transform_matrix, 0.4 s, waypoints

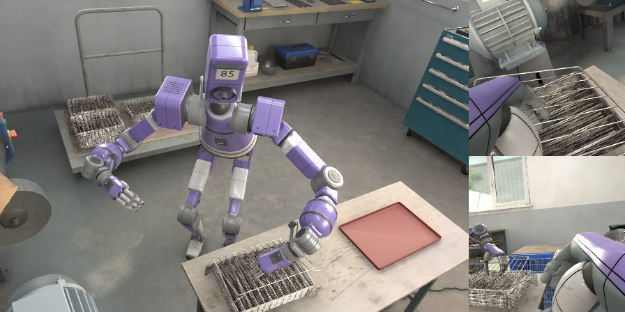R 429 -216 755, -7 79 -61, 78 43 46, 36, tips 15 21 124, 21 72 126, 4 72 125, -12 73 122. L 518 271 644, -21 -15 -97, -58 81 0, 51, tips 16 -14 123, 21 -86 124, 4 -75 124, -12 -76 120. Base. Camera 1337 228 1738, -79 -10 -60, -20 98 10
right matrix: -0.622 0.780 -0.074 0.429 0.445 0.429 0.786 -0.216 0.645 0.456 -0.614 0.755; gripper: 0.036; thumb: 0.015 0.021 0.124; index: 0.021 0.072 0.126; middle: 0.004 0.072 0.125; ring: -0.012 0.073 0.122
left matrix: -0.787 -0.581 -0.207 0.518 -0.560 0.814 -0.153 0.271 0.258 -0.005 -0.966 0.644; gripper: 0.051; thumb: 0.016 -0.014 0.123; index: 0.021 -0.086 0.124; middle: 0.004 -0.075 0.124; ring: -0.012 -0.076 0.120
base: 0.000 0.000 0.000

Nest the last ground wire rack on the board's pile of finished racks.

right matrix: -0.619 0.782 -0.075 0.429 0.447 0.429 0.785 -0.216 0.645 0.452 -0.615 0.755; gripper: 0.037; thumb: 0.014 0.021 0.124
left matrix: -0.787 -0.581 -0.207 0.523 -0.561 0.814 -0.152 0.275 0.257 -0.004 -0.966 0.637; gripper: 0.037; thumb: 0.018 -0.045 0.117; index: 0.020 -0.061 0.122; middle: 0.003 -0.073 0.124; ring: -0.012 -0.073 0.120
base: -0.001 0.000 0.000
